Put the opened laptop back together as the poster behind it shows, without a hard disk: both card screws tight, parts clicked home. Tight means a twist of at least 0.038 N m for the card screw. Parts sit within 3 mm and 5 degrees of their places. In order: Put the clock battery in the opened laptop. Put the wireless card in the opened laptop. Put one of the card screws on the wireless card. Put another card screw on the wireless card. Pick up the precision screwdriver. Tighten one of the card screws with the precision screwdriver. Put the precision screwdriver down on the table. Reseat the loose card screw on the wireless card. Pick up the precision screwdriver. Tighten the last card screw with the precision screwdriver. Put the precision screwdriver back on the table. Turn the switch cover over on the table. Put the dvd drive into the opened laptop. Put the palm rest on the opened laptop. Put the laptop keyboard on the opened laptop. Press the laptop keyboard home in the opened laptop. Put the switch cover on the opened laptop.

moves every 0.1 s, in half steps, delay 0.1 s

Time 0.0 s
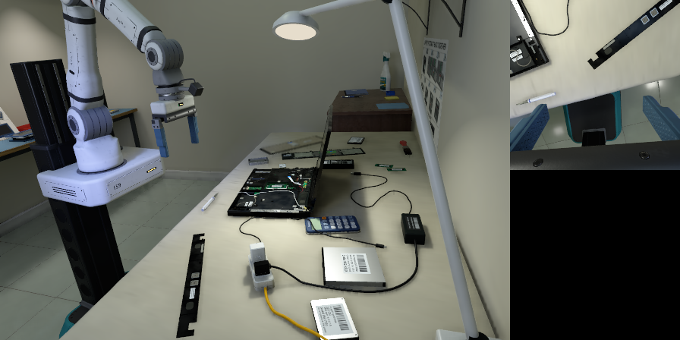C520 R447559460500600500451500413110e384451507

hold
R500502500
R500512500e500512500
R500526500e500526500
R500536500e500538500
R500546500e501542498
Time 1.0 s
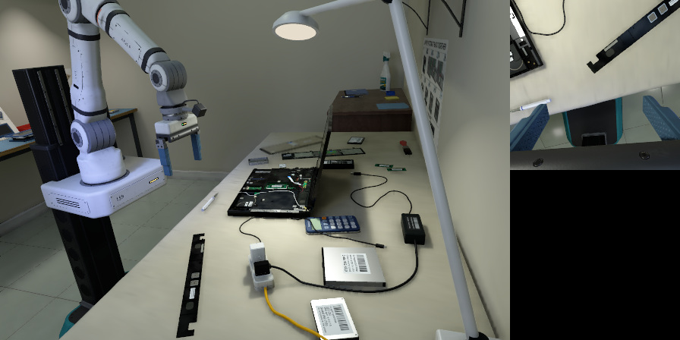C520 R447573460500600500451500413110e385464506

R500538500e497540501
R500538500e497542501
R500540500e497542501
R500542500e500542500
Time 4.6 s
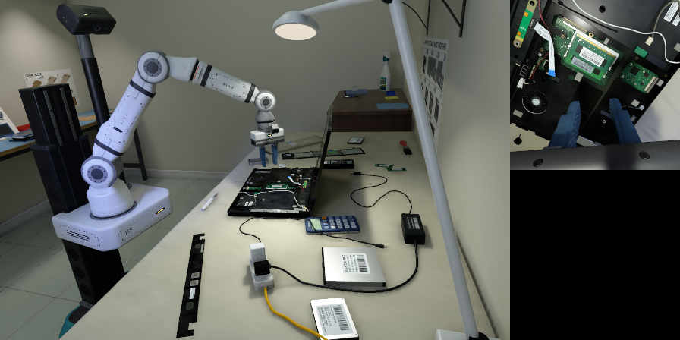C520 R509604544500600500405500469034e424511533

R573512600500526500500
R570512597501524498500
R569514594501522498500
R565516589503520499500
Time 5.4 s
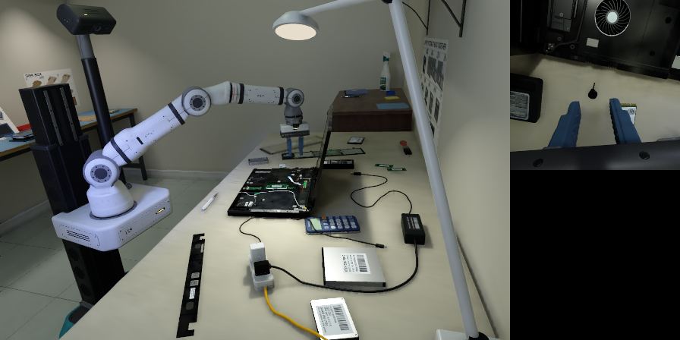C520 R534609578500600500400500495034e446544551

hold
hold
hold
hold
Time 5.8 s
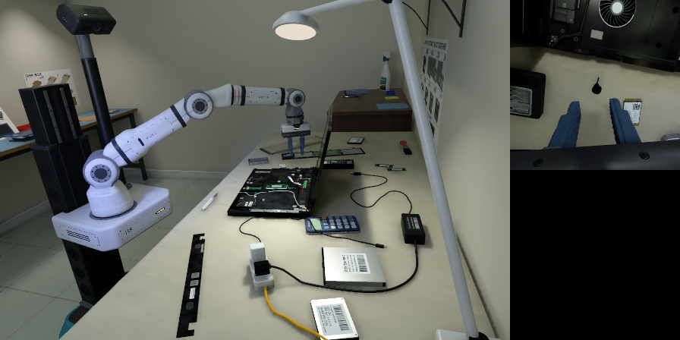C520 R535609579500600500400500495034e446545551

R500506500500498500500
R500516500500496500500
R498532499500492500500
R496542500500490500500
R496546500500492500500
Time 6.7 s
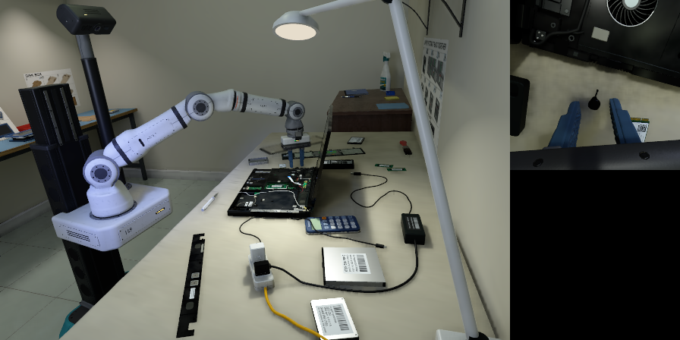C520 R534623579500600500401500488034e447546552

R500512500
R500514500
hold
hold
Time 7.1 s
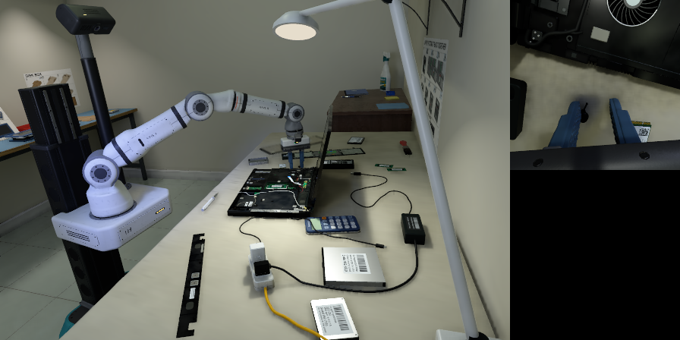C520 R534624579501600501401501488034e447546552

R500506500
R499500502
R501488503499504502500
R502476505499508502500
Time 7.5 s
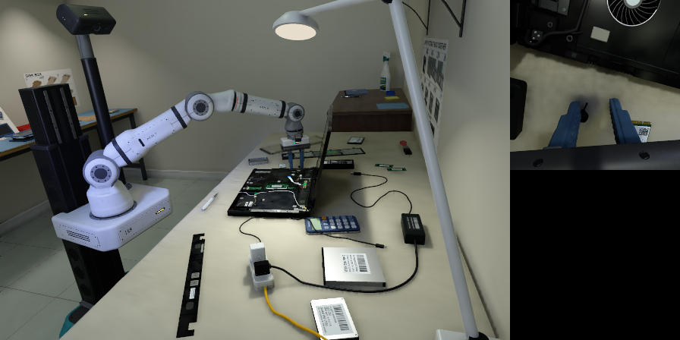C520 R534623579500600501401500488034e447546552

R506474507500518500500
R509480510500528500500
R510490512500534500500
R511498515500534500500
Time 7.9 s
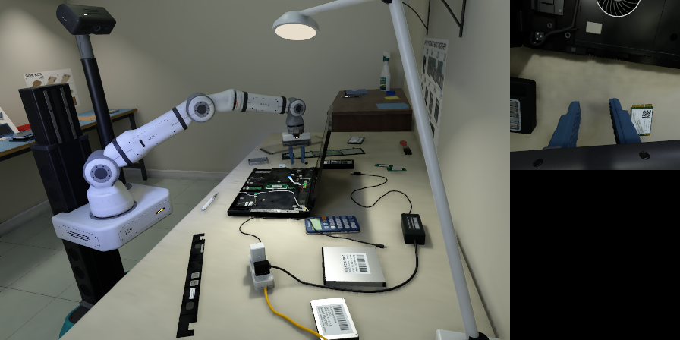C520 R536619581500600500400500507034e448549553

R508506512500528500500
R505518508500518500500
R502522505500508500500
R501524503
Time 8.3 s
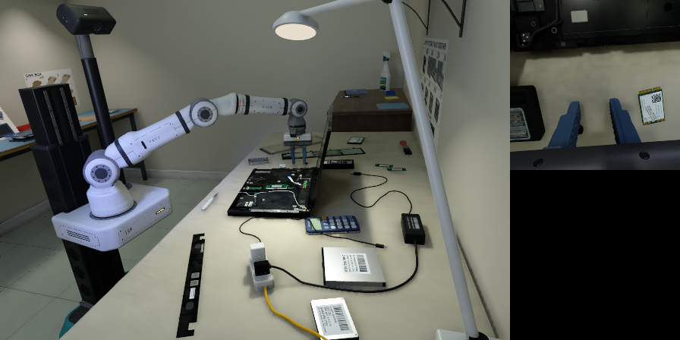C520 R537621583500600500402500522034e449552554

R502518501
R500510500
hold
hold
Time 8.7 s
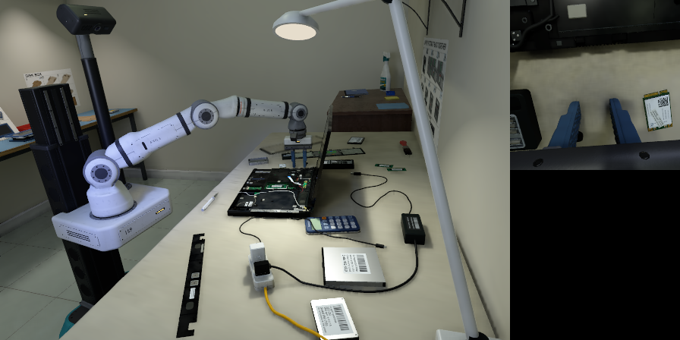C520 R537624583500600500402500522034e450554554

R500500500
hold
hold
R500502500
hold
R500504500
R500506500
hold
R500508500
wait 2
R500502500500494500500
R500492500500488500500
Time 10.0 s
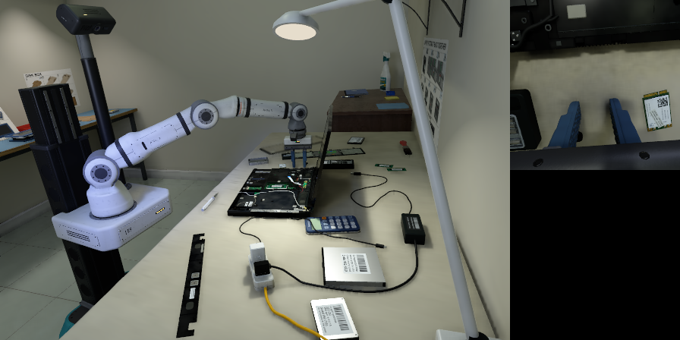C520 R537624583500600500402500521034e450554554

R500474500500476500500
R500458500500464500500
R500452500500460500500
R500454500500462500500
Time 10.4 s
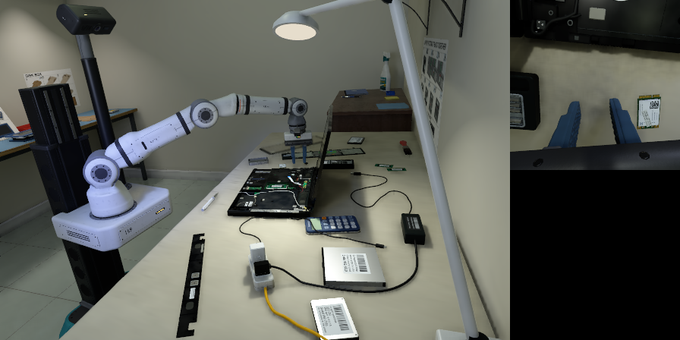C520 R537617583500600500400500497034e449553554

R500464500500470500500
R500478500500480500500
R500492500
hold
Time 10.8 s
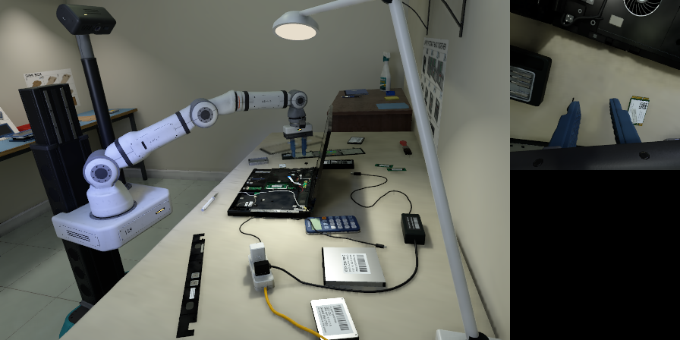C520 R537612583500600500402500482034e449553554

hold
B503500504
B512500514
B522501529
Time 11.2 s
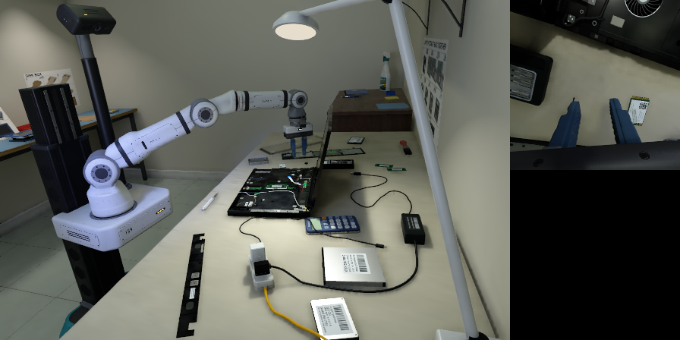C520 R538611583500600500402500482034e450553554

R502502501 B528501540
B528502543
R499500502 B521502533
hold
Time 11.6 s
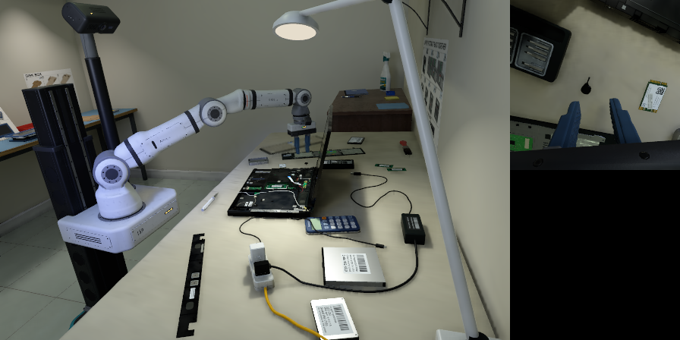C520 R542612594500600500404500474034e457553556

R499498497
hold
hold
hold
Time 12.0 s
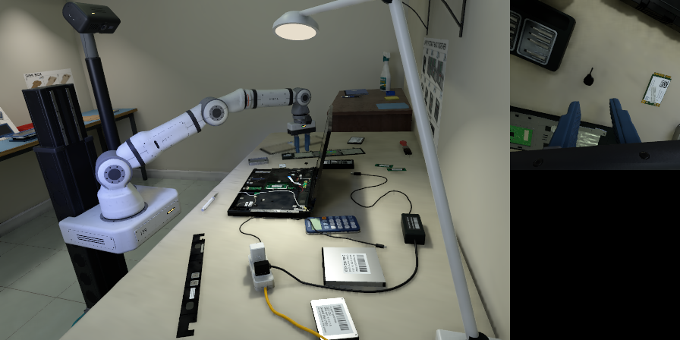C520 R543612595500600500404500472034e458553557

hold
hold
R501506496500502500500 B500500500
R505512493500504500500
R511524489500508500500
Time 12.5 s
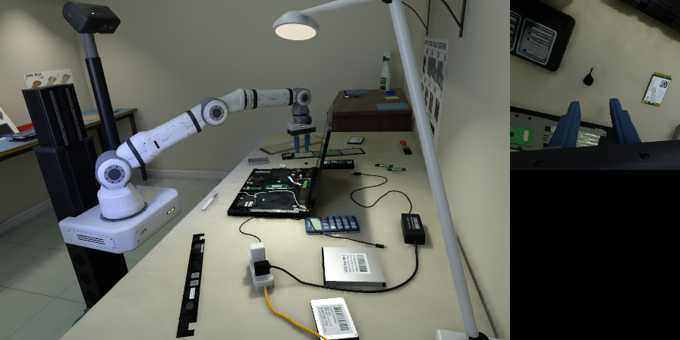C520 R543612595500600500404500473034e458553557

R512534485500510500500
R512538485500510500500
R509538488500508500500
R505532493
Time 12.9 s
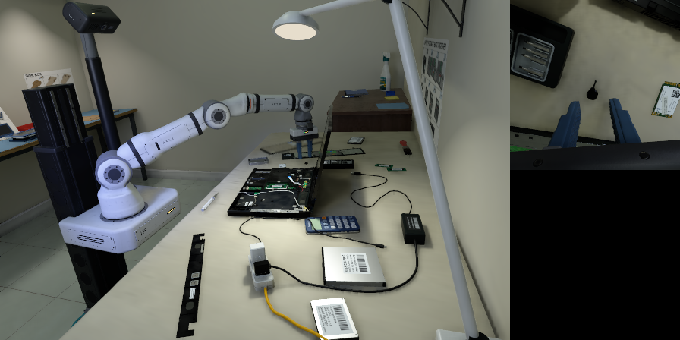C520 R545619592499600500402500479034e460556556

R501524496
R500514500
R500508500
hold
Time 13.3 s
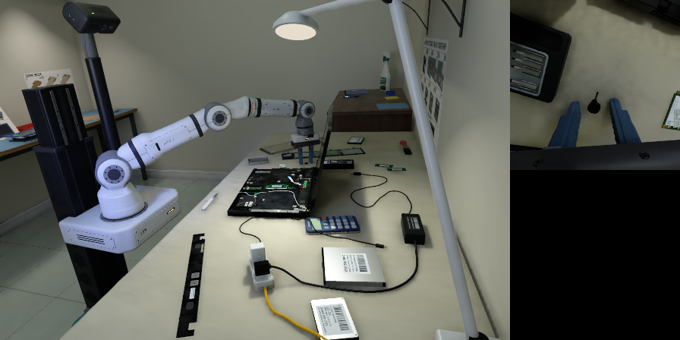C520 R546624591499600500402500481034e460558556

R500504500
hold
hold
R500502500
R500502500500500500497
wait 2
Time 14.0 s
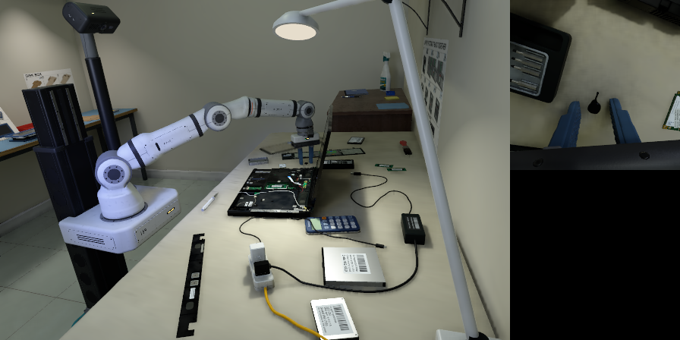C520 R546624591500600500402500481034e460557556

R500500500500500500497
hold
R500500500500500500497
hold
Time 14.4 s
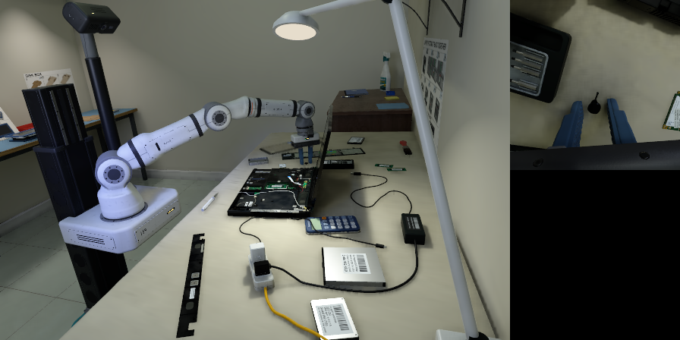C520 R546624591500600500402500481028e460557556

R500500500500500500497
hold
R500500500500500500497
hold
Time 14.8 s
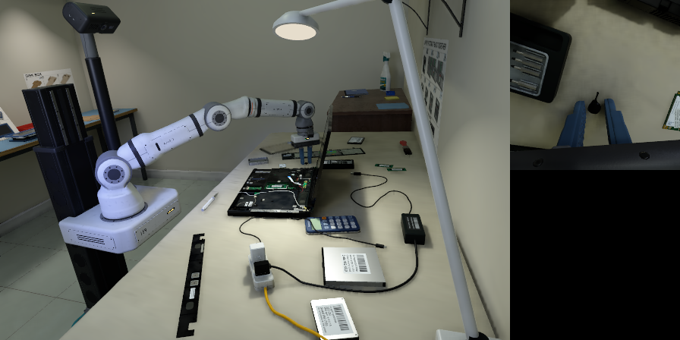C520 R546624591500600500402500481022e460557556

R500500500500500500497
hold
R499500502500500500497
hold
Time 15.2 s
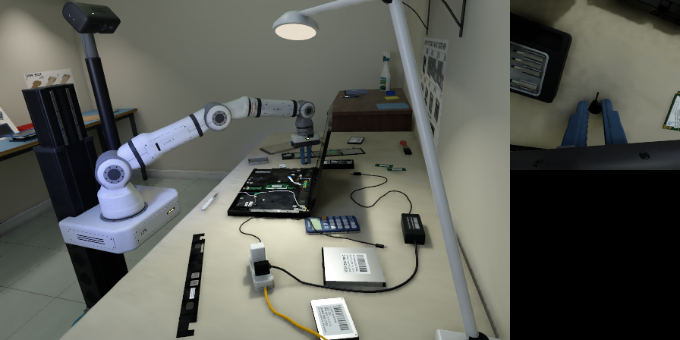C520 R546624591500600500402500481015e460557556

hold
hold
hold
R496494499
R493486495
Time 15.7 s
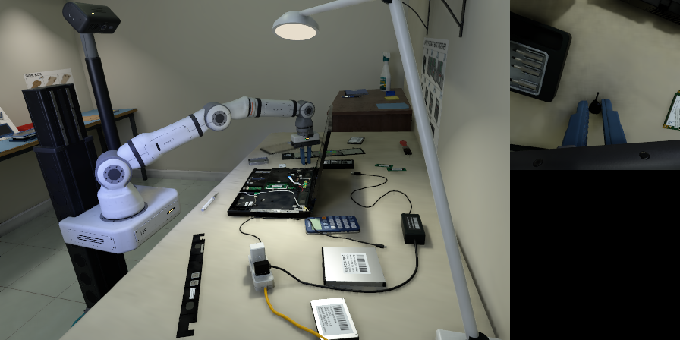C520 R545624592500600500402500481015e460557556

R483470489500504500500
R471458481500508500500
R450448468500512500500
R433450456500518500500
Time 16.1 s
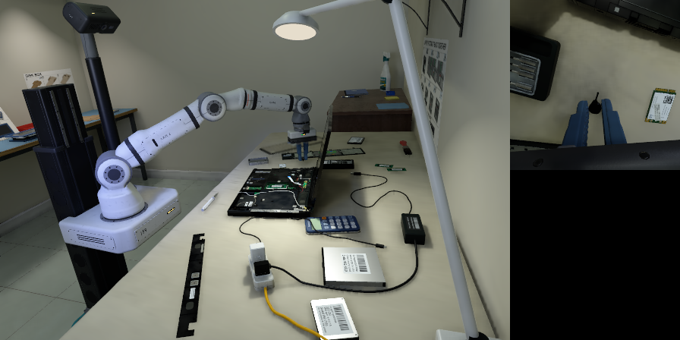C520 R541617588500600500401500484015e457548554

R421460449500522500500
R418472446500522500500
R418482446499522502500
R418490446499524502500
